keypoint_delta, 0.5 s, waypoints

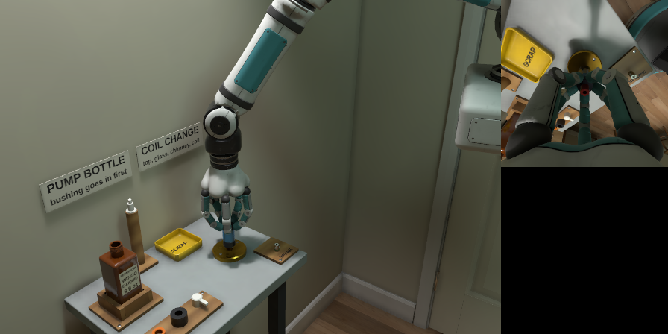R -67 562 893, 0 100 0, 61 0 -79, 21, tips 0 -17 146, 17 -5 146, 12 15 147, -11 16 146, -17 -6 146. Camera 641, -1 43 90, 100 3 0

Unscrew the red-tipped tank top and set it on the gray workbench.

R500499500499501473499500524t500515492i477503486m485483487r515482486l520512486
